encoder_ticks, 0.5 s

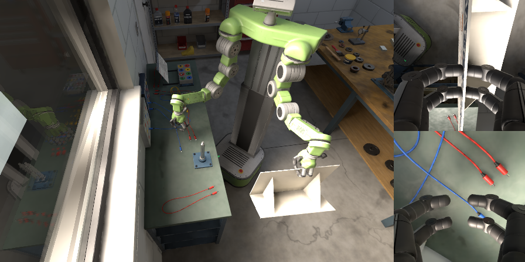R joints 12 -8 41 78 127 140 18, 475 -276 100, 2 0 -100, -13 99 -1, 22, tips 19 -19 131, 18 19 131, -18 20 131, -18 -19 131. L joints 46 -18 88 46 111 158 -69, 366 493 240, 0 1 -100, 70 72 1, 0, tips 18 13 129, 18 -2 129, -18 -2 129, -18 13 130. Torso joints 762. Base. Camera 1126 437 1250, -48 -41 -78, -64 77 -1
2179,1952,2515,2931,3488,3637,2247,22,19,-19,131,18,19,131,-18,20,131,-18,-19,131,2572,1845,3054,2576,3312,3847,1260,0,18,13,129,18,-2,129,-18,-2,129,-18,13,130,762,0,0,2048

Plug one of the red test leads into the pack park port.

2020,1795,2579,3011,3479,3644,2032,23,19,-19,131,18,20,131,-18,19,131,-18,-19,131,2571,1845,3054,2579,3312,3847,1261,0,18,3,124,18,14,115,-18,15,113,-18,-5,118,763,0,0,2048
